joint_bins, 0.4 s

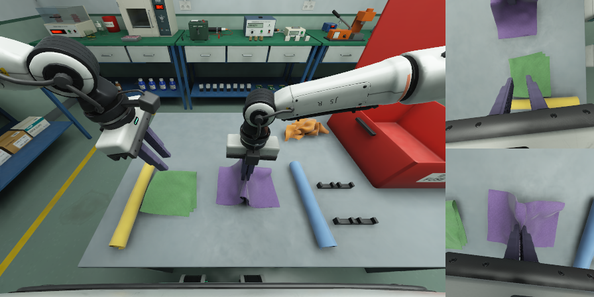R joints 107 23 -115 107 -79 69 82, 410 -76 872, 0 0 -100, -8 -100 0, 4. L joints 130 49 -122 124 -72 64 -23, 399 163 971, 14 -17 -98, -99 -2 -13, 30. Torso joints 332. Base. Head 0 48. Camera 149 0 1299, 67 0 -74, 0 -100 0

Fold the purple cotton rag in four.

132 131 131 130 132 132 125 4 128 128 128 128 128 128 128 60 128 128 128 128 128 128
